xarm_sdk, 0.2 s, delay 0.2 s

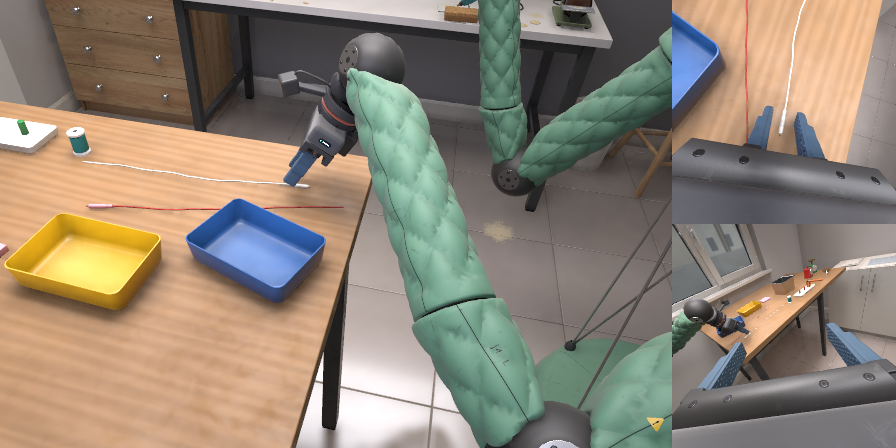R 655 -383 224, 80 57 -19, 57 -82 -4, 110. L 825 34 35, 51 -3 -86, -5 -100 0, 30. Camera 714 687 504, 5 -75 -66, -100 -9 3
right.set_servo_cartesian([654.6, -382.9, 224.0, -167.6, -78.6, 22.9])
right.set_gripper_position(850)
left.set_servo_cartesian([824.6, 33.8, 35.2, -180.0, -31.0, -3.1])
left.set_gripper_position(232)

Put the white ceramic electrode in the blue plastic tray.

right.set_servo_cartesian([654.7, -383.1, 223.9, -167.9, -78.7, 23.1])
left.set_servo_cartesian([823.6, 30.2, 25.5, -179.9, -31.0, -3.0])
